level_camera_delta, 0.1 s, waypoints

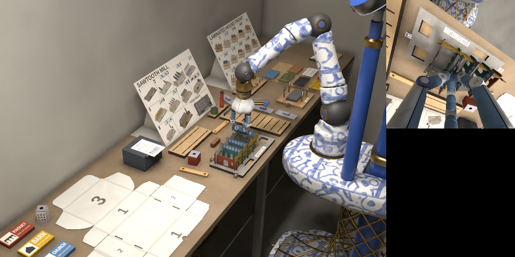R 189 1081 1728, 2 100 1, -52 2 -85, 0, tips 0 -8 147, 5 5 146, -6 5 146. Base. Camera 1180, -1 53 85, 100 1 0

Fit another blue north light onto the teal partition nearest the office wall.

R500506500t502517490i489488491m512490491 B500501501
